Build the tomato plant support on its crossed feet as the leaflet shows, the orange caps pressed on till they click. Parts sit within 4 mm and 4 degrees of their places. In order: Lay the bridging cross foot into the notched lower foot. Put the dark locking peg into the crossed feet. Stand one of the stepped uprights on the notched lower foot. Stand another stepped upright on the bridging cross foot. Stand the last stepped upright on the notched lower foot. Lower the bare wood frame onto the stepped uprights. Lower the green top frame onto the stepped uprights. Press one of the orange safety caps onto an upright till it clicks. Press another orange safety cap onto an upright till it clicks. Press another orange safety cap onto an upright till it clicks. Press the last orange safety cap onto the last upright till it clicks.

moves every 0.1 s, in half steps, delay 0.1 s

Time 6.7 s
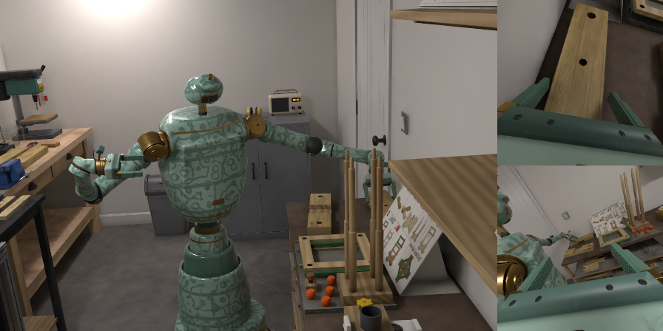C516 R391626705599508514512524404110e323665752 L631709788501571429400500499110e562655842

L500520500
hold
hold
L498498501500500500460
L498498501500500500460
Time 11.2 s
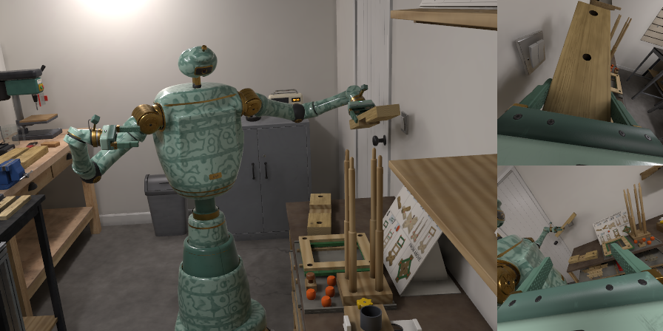C516 R391599705599508515512524404110e325642750 L620619807512535407401500487095e546621878

hold
hold
hold
B502497502
B505494505
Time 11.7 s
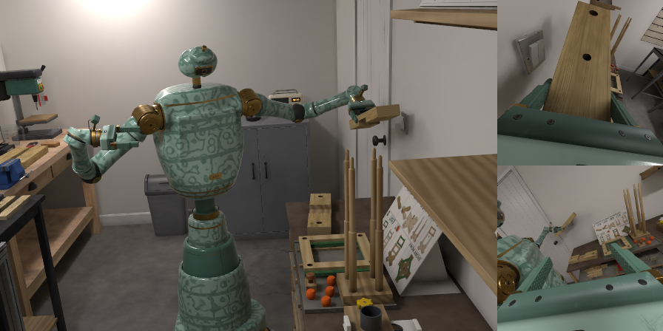C516 R391598705599508514512524404110e325642749 L620619807512535407401500487095e546621878

B508490508
B511486510
B514483513
B517480515
B520476518
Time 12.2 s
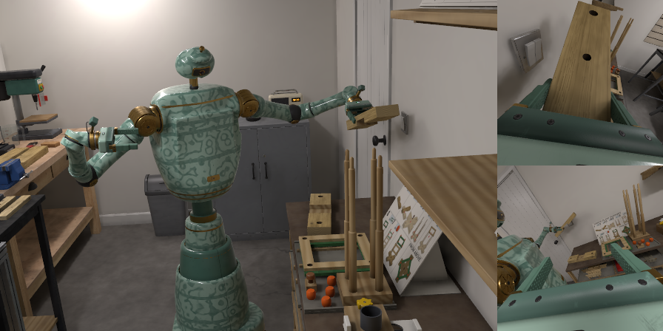C516 R392598695598508518516523404110e324642739 L617618806515535408401500484095e542621874

B523473520
B525470523
B528468525
B530465527
B532463529
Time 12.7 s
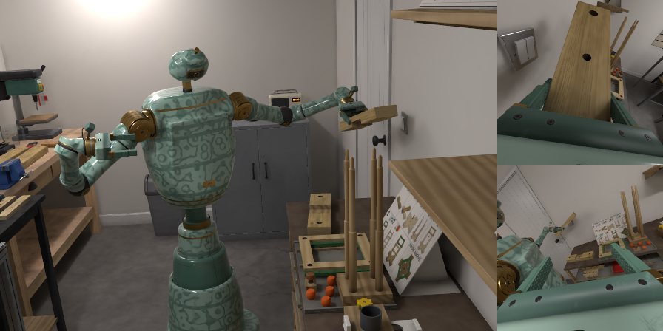C516 R395598673596508526524523406110e324642713 L610618802523535409403500476095e530621865

B534460531
B536458532
B537457533
B538456534
B540454536
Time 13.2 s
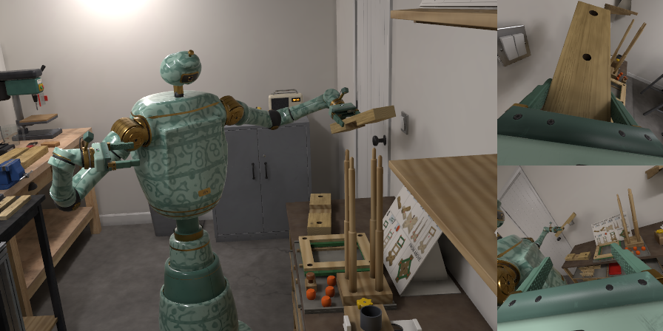C516 R402598643593508537534524409110e327642675 L601618796533535413407500464095e515621849

B541453536
B541452537
B541452537
B542452537
B541453537
